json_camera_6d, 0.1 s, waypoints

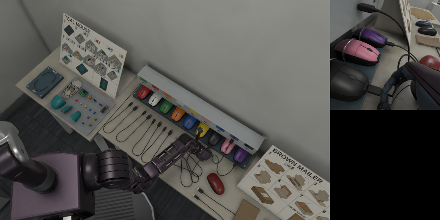R 206 197 1312, 20 0 98, 72 68 -14, 0, tips 14 34 90, 16 42 91, 6 38 55, -9 35 49, -18 35 44. Base. Camera 1293, 2 -43 -90
{"arm": {"position": [0.206, 0.197, 1.312], "rotation": [0.669, -0.731, -0.136, 0.717, 0.683, -0.143], "gripper": 0.000, "thumb": [0.014, 0.034, 0.090], "index": [0.016, 0.042, 0.091], "middle": [0.006, 0.038, 0.055], "ring": [-0.009, 0.035, 0.049], "little": [-0.018, 0.035, 0.044]}, "base": [0.000, 0.000, 0.000]}

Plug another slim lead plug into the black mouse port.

{"arm": {"position": [0.205, 0.198, 1.311], "rotation": [0.666, -0.733, -0.140, 0.719, 0.681, -0.142], "gripper": 0.014, "thumb": [0.014, 0.020, 0.091], "index": [0.014, 0.059, 0.092], "middle": [0.006, 0.036, 0.062], "ring": [-0.009, 0.034, 0.055], "little": [-0.017, 0.033, 0.050]}, "base": [0.000, 0.000, 0.000]}
